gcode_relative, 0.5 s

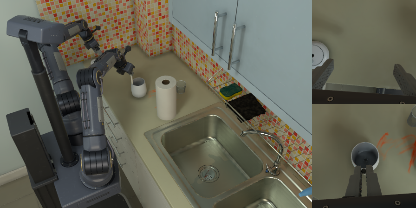R 442 329 198, 47 27 -84, 50 -87 0, 7. L 372 668 145, 34 -13 -93, 9 -98 17, 102. Base. Camera -64 -1082 1339, 31 66 -68, 89 -45 -4

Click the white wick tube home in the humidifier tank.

T1 G91 G1 X0.0 Y0.0 Z0.0 A0.0 B0.0 C0.0 S0.0
T2 G91 G1 X-24.4 Y88.3 Z-46.1 A8.2 B4.2 C20.8 S102.3
